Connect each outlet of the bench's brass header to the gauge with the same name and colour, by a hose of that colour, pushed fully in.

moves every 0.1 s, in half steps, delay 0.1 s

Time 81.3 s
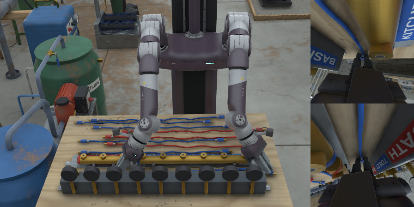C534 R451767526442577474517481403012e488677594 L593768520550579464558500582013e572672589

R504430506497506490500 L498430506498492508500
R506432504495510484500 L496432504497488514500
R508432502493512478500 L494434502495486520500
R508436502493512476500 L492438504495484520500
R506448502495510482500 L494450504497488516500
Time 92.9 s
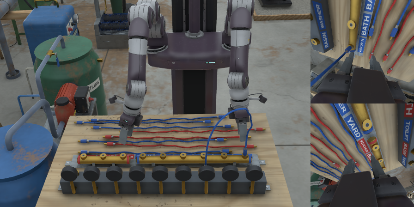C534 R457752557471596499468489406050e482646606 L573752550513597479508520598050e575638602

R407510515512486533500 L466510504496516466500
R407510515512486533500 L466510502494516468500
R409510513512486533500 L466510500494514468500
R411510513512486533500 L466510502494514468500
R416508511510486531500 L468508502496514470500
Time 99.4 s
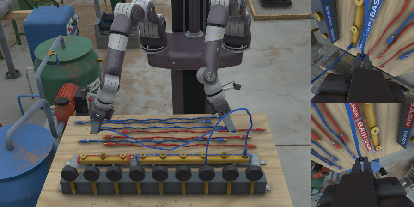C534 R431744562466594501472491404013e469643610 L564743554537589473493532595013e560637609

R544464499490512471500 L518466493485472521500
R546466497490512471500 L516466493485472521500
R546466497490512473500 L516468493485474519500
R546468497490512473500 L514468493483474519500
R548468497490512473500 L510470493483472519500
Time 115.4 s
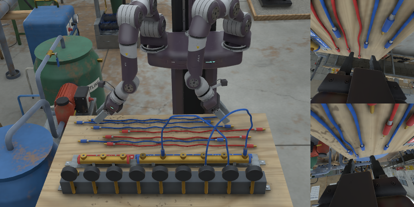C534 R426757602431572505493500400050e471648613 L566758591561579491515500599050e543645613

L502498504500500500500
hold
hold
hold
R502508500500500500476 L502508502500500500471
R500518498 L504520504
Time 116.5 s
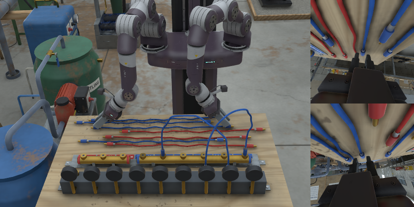C534 R424766601430571505493501400026e469657610 L567767592562578490515500599021e541654610

R502508502 L502510502
R502502502500500500500
hold
hold
R502498502500500500474 L502500502500500500479
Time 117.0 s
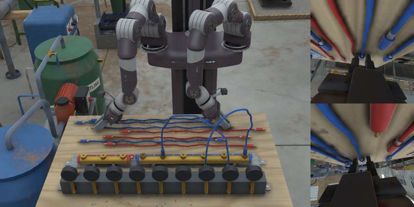C534 R424769601429571505494500400026e469660609 L567769592561578490516500599021e540656610

hold
hold
hold
L502498500
R502486502 L500488500
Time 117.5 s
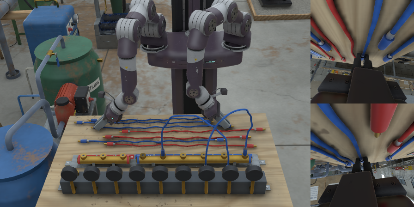C534 R424769601429571505494500400011e469660609 L567769593561578490516500599012e540656610

R504472502498500498500 L498472502498498502500
R510452501496504492500 L494452502496496508500
R514442503493506488500 L492442502495492512500
R512450501493506488500 L492452502495492512500
R508466502495506490500 L494468502494494508500
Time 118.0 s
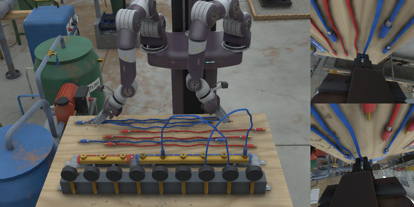C534 R425760600433574504492497400011e470649613 L565760592557581490512503599011e544646613

R504482500498504494500 L498484502496496504500
L500494502500498502500
hold
hold
R506492498498502496500 L504494496498498504500
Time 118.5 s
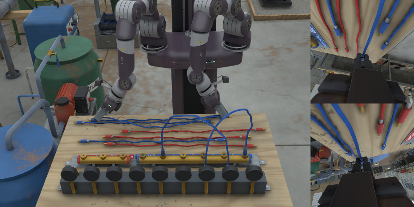C534 R426756600437578504489495401011e470644616 L564756593554584490509506599011e546641615

R514486491495504490500 L507486490497496510500
R521478481495508482500 L511478481497492516500
R526470470493512476500 L514470473497490522500
R532464464490514471500 L516464465496488526500
R536460462488514469500 L518460463494486528500
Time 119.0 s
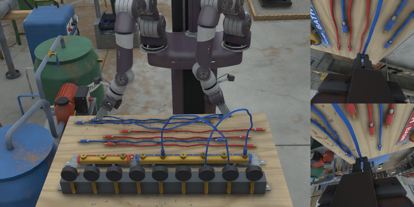C534 R430752596447585504482493402011e470638617 L566752588544589491503508600011e553635614

R538458460486516467500 L518458461494486528500
R540456458486516467500 L516458461494486530500
R541458456486516467500 L512460461494486530500
R543460455486516467500 L510460461494486530500
R545462455486516467500 L508462459492484533500
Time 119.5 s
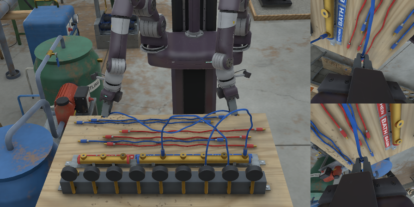C534 R440741584474597498465489407011e470627621 L569741577519598491486512598011e569624616

R547462455484516467500 L508462459490484533500
R547462453484518467500 L506462460490486533500
R547460453484518467500 L506462460490486533500
R545464453484516469500 L502464458490486533500
R543466453482516469500 L500466458490484533500
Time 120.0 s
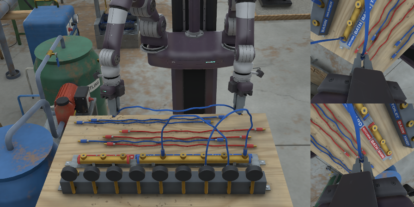C534 R452731571501599486447489416011e470624624 L571731565490598484468513594011e581620618

R539468454482516469500 L498468458488484533500
R537468454482516471500 L496470458486486533500
R537474454482516473500 L494476460486486533500
R541484450482516473500 L490484463488486531500
R547500439485514477500 L484504465488488527500
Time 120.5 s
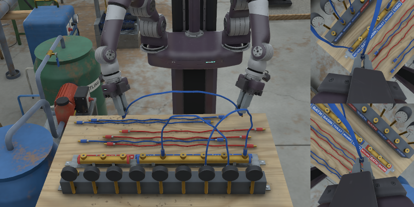C534 R462723557523592468432492427011e470624624 L570723553465589471451509587011e588621618

R552514431487510481500 L480524467489490525500
R558526425487510483500 L474540471489492523500
R561534420487510483500 L473548476491492519500
R561538420487508485500 L471552478491492519500
R561538420487508485500 L469556478491494519500
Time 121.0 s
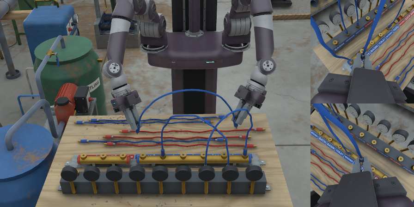C534 R476728537534582454423496436011e472634614 L564730544450576459441505581011e590630609

R561538420487508485500 L469558480491494519500
R560540424487508487500 L471556482493492516500
R549538439489506489500 L475552485495494514500
R535534456493506490500 L481544491495496510500
R522526473496504494500 L488532497496498506500
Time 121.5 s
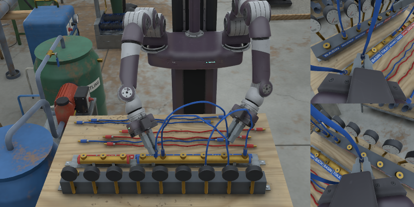C534 R491739516540573444419500441011e477652601 L557746537442565451436501577011e589647600

R513516487 L492520500
R506508498498500498500 L496510504500500502500
R502502502 L498504504
hold
hold
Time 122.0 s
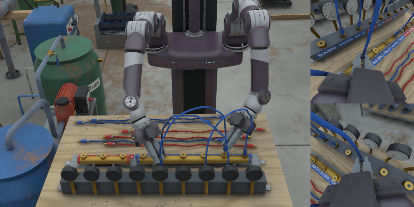C534 R494743512541570442418501443011e479658599 L555751536440562449435500576011e589653598

hold
hold
hold
L496498502
hold
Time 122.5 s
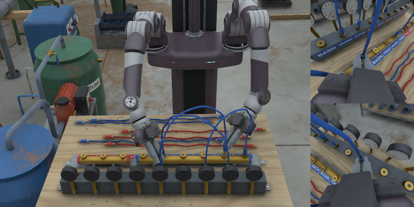C534 R494743512541570442418501443011e479658599 L555751536440562449435500576011e589653598

hold
hold
R500504498 L500502506
R500510492498502500500 L499506510498500502500
R500512494 L498508508
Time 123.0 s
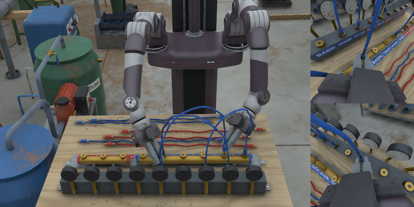C534 R494744511541570442418501443011e478659598 L555752537440562449435500576011e589653598

R500510498 L498510504
R500510502 L500510502
R500508504 L500510502
R500508504 L500508502
R500510502 L500512502
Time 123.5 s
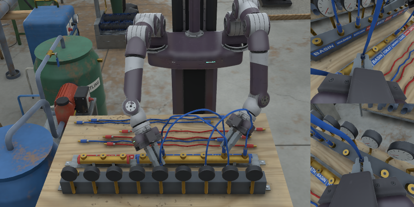C534 R494747510541569441418500443011e479662597 L554754537439560448435500576011e589656597

L500512502502500498500
hold
hold
R500514504502500502500 L498514502502500498500
R500522504504500502500 L498522504504500496500
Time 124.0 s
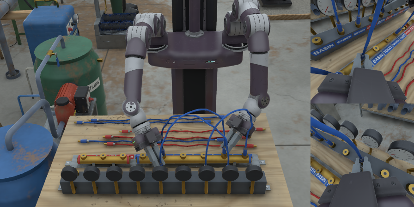C534 R494748510541569441418500443011e478663597 L555755537439561448435500576012e589657597

R498530504506502504500 L498526504506498496500
R498532506506506504500 L498530504506494496500
R500538506506518504500 L498532504506484496500
R500542506510530503500 L496532504508472496500
R500542506510534503500 L496528504510466497500
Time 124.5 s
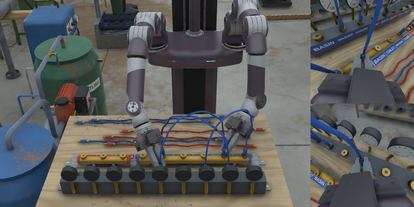C534 R494749510535569436413499451011e480664597 L555757537445560442428501570013e587659597

R500542506510530503500 L496528504510472497500
R500540506510506501500 L496528504510496495500
R498538506510478501500 L496528504510520495500
R498538506510468503500 L498528504508532496500
R498536506508472504500 L498528504508530496500
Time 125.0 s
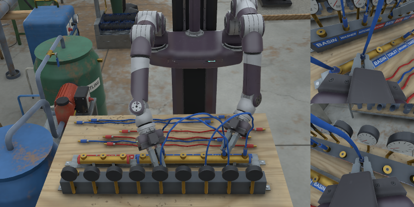C534 R494750510532570436411500455013e482663597 L555758537448561440425500566013e585658598

R498528506506492502500 L498524504506508496500
R500518504504514502500 L496516504504486496500
R500504504502512500500 L496504502504488498500
R500490502500500498500 L496492502502502500500
R500488502 L496488502500506502500
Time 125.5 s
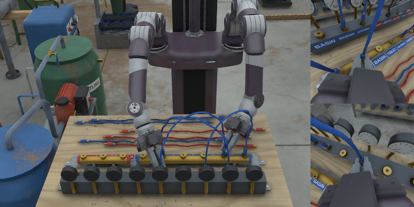C534 R494750510534569437412500453013e481663597 L555758537446561442427500568013e586658598

hold
hold
R500488502496500500518 L496488502496500502518
hold
hold
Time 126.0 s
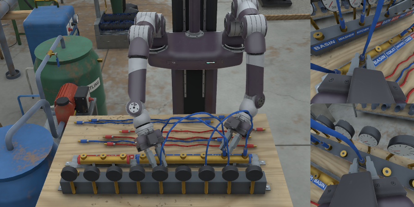C534 R494749510535569437412500452031e481661598 L554757537445561443428500569031e586657598

hold
R498502502
R494498506 L504498506
R487494513 L511492513
R473490522502496504500 L519484525504502496500
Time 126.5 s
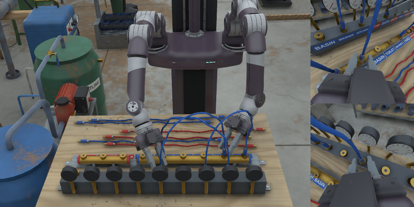C534 R493749511535569437412500452031e480661598 L555756538445561443428500569031e587657598

R462490532506494508500 L526480533507504490500
R452490543511492513500 L528478532513508485500
R447494555515490517500 L528478532517512479500
R446496567517488521500 L524482529519514475500
R446498577519488523500 L519484525520514473500
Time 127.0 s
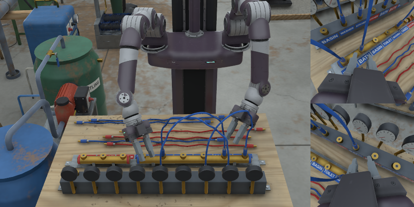C534 R481747522531578446416495446031e475654601 L562751546450573453433502575031e590647603

R449500583521486525500 L519486523520514473500
R449500587521486525500 L517488521520516473500
R451500585521486525500 L517490521522516471500
R453500581519486525519 L517490521522516471519
R456502573519484525500 L517494519518516471500
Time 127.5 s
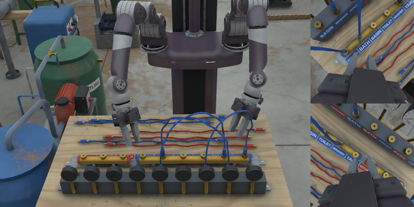C534 R468746544518592464426489434031e471642608 L567747551466591475446502584031e587637603

R462506562522484527500 L515500521516518471500
R467508550520484529500 L515504521514518471500
R472508542520482529500 L515508523514520471500
R474510538520482529500 L513510523514520469500
R474510534518482529500 L513510523514520469500
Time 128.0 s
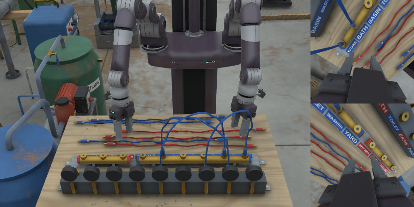C534 R459748559499599483441486421050e472637611 L571748557488599493462502593050e581634603

R474510534518482529500 L513508521512520471500
R474510534520482529500 L513508521512520471500
R476510533518482529500 L513508521510520471500
R474508534516482529500 L511510521508520471500
R474510534516482531500 L511510521506520470500
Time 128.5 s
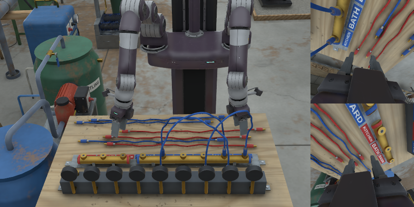C534 R451751567475597498459487410050e475639609 L574751562515599503481500598050e574637601

R474512532516482531500 L513510519504520470500
R474512532514482531500 L513510517500520470500
R474510532514482531500 L513512517498518470500
R474510532514482531500 L513512519498518472500
R474510532512482531500 L511510519500520472500
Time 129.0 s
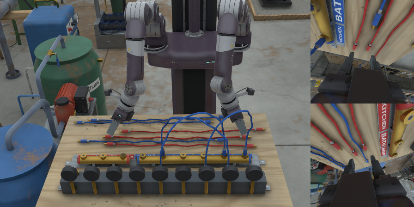C534 R444754576449586505478493403050e479643607 L578755567543590499500501600050e565641601

R476510529512484529500 L511508515500518472500
R479510525511486525500 L509508514499516476500
R487506519507490520500 L507506510499512482500
R493502512505494512500 L504504508499508488500
R496500508502496506500 L502502506
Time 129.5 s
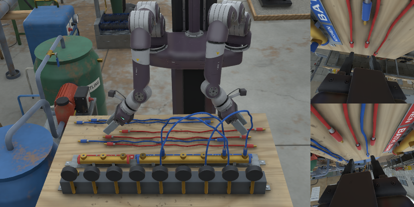C534 R438757582431572505492499400050e482650604 L580757570560579491514500599050e557647601

hold
R500498504500500502500 L502498504
hold
hold
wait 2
R502508502500500500476 L502508504500500500479
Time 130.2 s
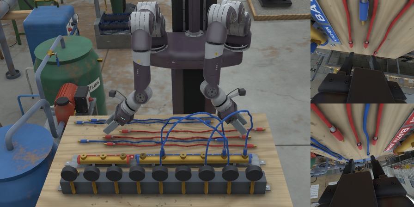C534 R438757583429570505493500400050e482651603 L580757571561578491515500599050e556648602

R502518502e499516484 L504520506e500508498
R504532502 L504534508500502498500e493532490
R504540502 L505544510e493538486
R504538502 L504542508500502500500e493536486
R502530502 L502532506
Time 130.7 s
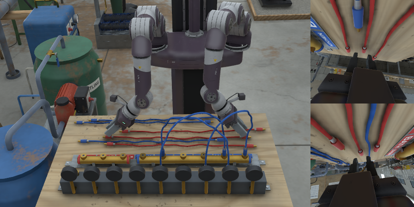C534 R438764583429570505493500400026e482657600 L581764572562578490516499599029e555654600

R502520504 L502520504
R502508502 L500510502
R502502502
hold
hold
